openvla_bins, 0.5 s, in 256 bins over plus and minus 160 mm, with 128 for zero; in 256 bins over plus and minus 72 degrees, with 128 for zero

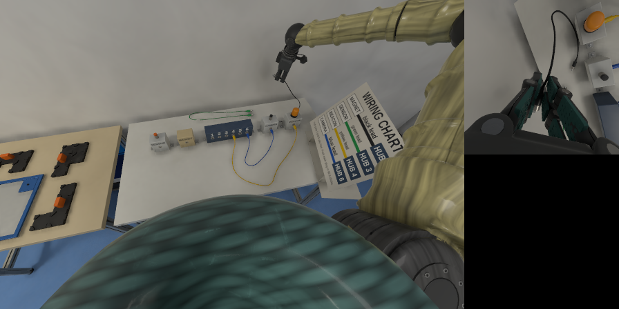R 258 -410 899, 1 25 97, -43 87 -22, 12. Base. Head -14 57. Camera 798, 0 -55 -84

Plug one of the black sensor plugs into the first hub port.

123 98 68 154 135 179 1 128 128 128 128 128
